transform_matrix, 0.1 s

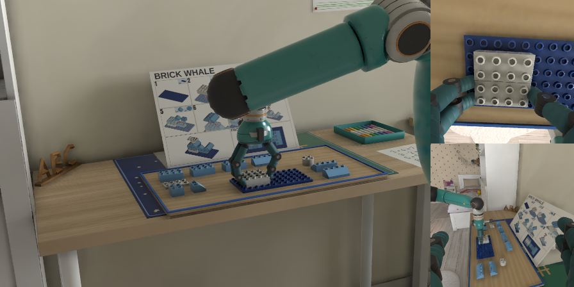R 396 -117 1120, 33 94 -12, 94 -32 6, 126, tips 0 -75 146, 12 74 147, -12 74 147. L 414 345 778, 1 1 -100, -9 -100 -1, 57, tips 0 37 145, 12 -37 146, -12 -37 146. Base. Camera -735 942 1228, 89 -38 -27, -41 -91 -5
right matrix: -0.017 0.945 0.327 0.396 0.135 -0.322 0.937 -0.117 0.991 0.060 -0.122 1.120; gripper: 0.126; thumb: 0.000 -0.075 0.146; index: 0.012 0.074 0.147; middle: -0.012 0.074 0.147
left matrix: 0.996 -0.091 0.010 0.414 -0.091 -0.996 0.006 0.345 0.010 -0.007 -1.000 0.778; gripper: 0.057; thumb: 0.000 0.037 0.145; index: 0.012 -0.037 0.146; middle: -0.012 -0.037 0.146
base: 0.000 0.000 0.000

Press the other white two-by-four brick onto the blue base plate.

right matrix: -0.018 0.945 0.327 0.397 0.136 -0.322 0.937 -0.116 0.991 0.061 -0.122 1.122
left matrix: 0.996 -0.091 -0.001 0.412 -0.091 -0.996 0.004 0.345 -0.001 -0.004 -1.000 0.772; gripper: 0.042; thumb: 0.000 0.023 0.143; index: 0.012 -0.026 0.145; middle: -0.012 -0.026 0.145
